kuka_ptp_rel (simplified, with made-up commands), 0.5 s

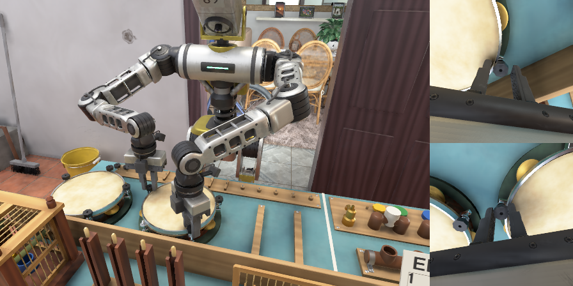R joints 59 39 -71 109 -113 96 59, 403 -144 878, 0 0 -100, -10 100 0, 22. L joints 88 8 -107 60 -83 73 9, 533 37 879, 0 0 -100, 68 73 0, 33. Torso joints 432. Base. Camera 998 214 1398, -85 -21 -48, -25 97 0

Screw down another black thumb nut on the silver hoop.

R: PTP_REL {A1 -5.82, A2 -2.08, A3 7.31, A4 -0.10, A5 -3.88, A6 4.70, A7 57.36}
R: GRIP(0.4)
L: PTP_REL {A1 1.07, A2 -0.67, A3 -2.34, A4 -0.51, A5 2.48, A6 -1.11, A7 60.84}
